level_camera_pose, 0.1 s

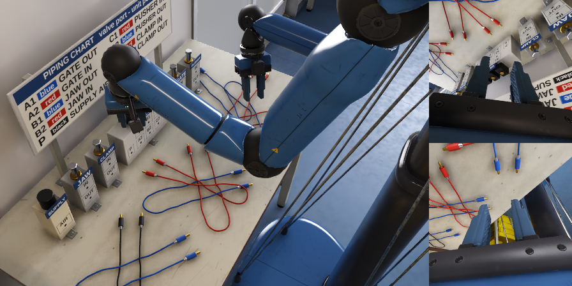R 151 841 922, 11 94 -32, 95 0 31, 34. L -163 721 691, -4 96 27, -99 0 -13, 34. Base. Camera 1030, 3 76 65, 100 -4 0
R538710481511594468595500531034 L459680423496596527401500487034 B500500500

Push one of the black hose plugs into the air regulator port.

R538714481511594468595500531034 L459684423496596527401500487034
